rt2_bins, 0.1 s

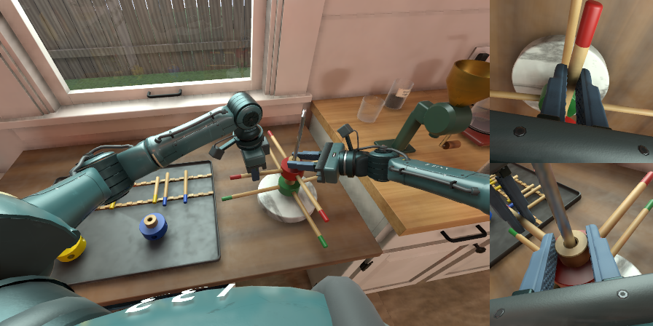R 571 60 174, 11 93 -35, 99 -12 0, 30. L 506 153 146, 9 -11 -99, 83 56 1, 11. Base. Head 21 45. Camera 103 29 610, 66 25 -71, 36 -93 0

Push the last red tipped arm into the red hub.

0 128 128 128 128 128 128 208 126 126 128 128 128 136 255 128 128 128 128 128
